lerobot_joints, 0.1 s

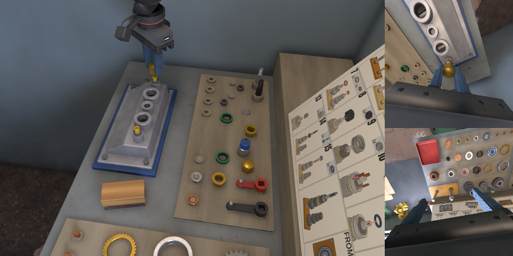R joints 108 43 -88 117 -72 96 -104, 634 -105 400, 0 0 -100, 0 100 0, 110. L joints 79 92 -86 105 88 -82 58, 587 716 129, 0 0 -100, -71 70 0, 25. Torso joints 667. Base. Camera 710 112 601, -2 65 -76, 100 6 2
{"right_j1.pos": 108.4, "right_j2.pos": 42.6, "right_j3.pos": -88.1, "right_j4.pos": 117.5, "right_j5.pos": -71.5, "right_j6.pos": 96.3, "right_j7.pos": -103.8, "right_grip.pos": 100, "left_j1.pos": 78.7, "left_j2.pos": 92.1, "left_j3.pos": -86.3, "left_j4.pos": 104.5, "left_j5.pos": 88.4, "left_j6.pos": -82.2, "left_j7.pos": 57.8, "left_grip.pos": 23, "t1.pos": 666.8, "forward.pos": 0.0, "left.pos": 0.0, "turn_left.pos": 0.0}

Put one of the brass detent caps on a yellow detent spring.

{"right_j1.pos": 108.4, "right_j2.pos": 42.6, "right_j3.pos": -88.1, "right_j4.pos": 117.5, "right_j5.pos": -71.5, "right_j6.pos": 96.3, "right_j7.pos": -103.8, "right_grip.pos": 100, "left_j1.pos": 77.7, "left_j2.pos": 91.9, "left_j3.pos": -86.9, "left_j4.pos": 104.3, "left_j5.pos": 88.0, "left_j6.pos": -80.7, "left_j7.pos": 57.9, "left_grip.pos": 0, "t1.pos": 666.8, "forward.pos": 0.0, "left.pos": 0.0, "turn_left.pos": 0.0}
